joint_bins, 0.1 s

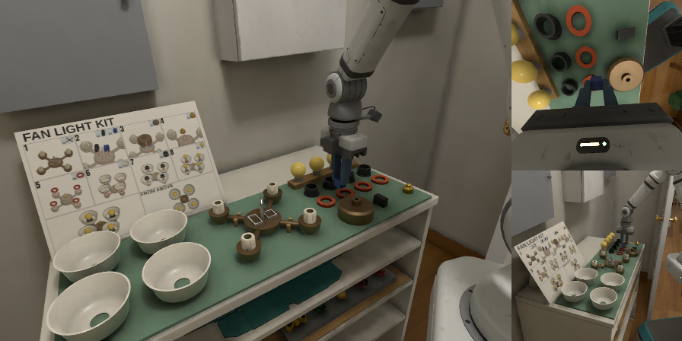R joints 40 21 122 -1 36 -96, 394 -278 83, 0 -1 -100, -84 55 -1, 21. Torso joints 491. Base. Camera 216 379 429, 49 -76 -43, -85 -52 -7

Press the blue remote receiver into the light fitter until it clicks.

115 128 126 128 130 139 1 128 128 128 128
